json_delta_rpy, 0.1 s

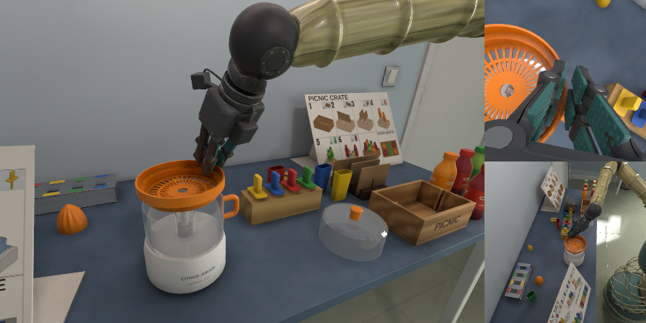R 713 -8 204, 52 15 -84, 28 -96 0, 11. Base. Camera 291 127 382, 83 -40 -38, -42 -91 3

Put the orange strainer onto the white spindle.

{"arm": {"position": {"x": 0.6, "y": -1.0, "z": -1.2}, "rotation": {"roll": 0.7, "pitch": 0.3, "yaw": 0.0}, "grip": 0.00}}
